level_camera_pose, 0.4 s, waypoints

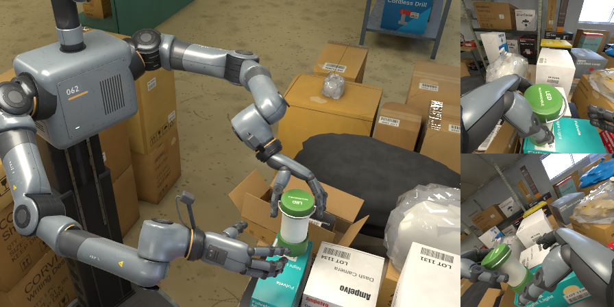R 72 738 688, 68 38 63, 68 0 -73, 96, tips 17 -13 122, 29 106 123, 6 107 124, -18 107 121. L 153 728 767, 0 79 -62, -100 1 1, 82, tips 17 3 124, 28 -95 125, 6 -96 124, -17 -96 121. Camera 2030, 0 60 80, 100 -1 0
R518684422568538563568500427096t500500500i500500500m500500500r500500500 L538682442500579438400501501082t500500500i500500500m500500500r500500500

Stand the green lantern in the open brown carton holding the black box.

R518685422t500501500i500499500m500499500 L538682441500579438400501501072t500495500i500506500m500507500r500508500
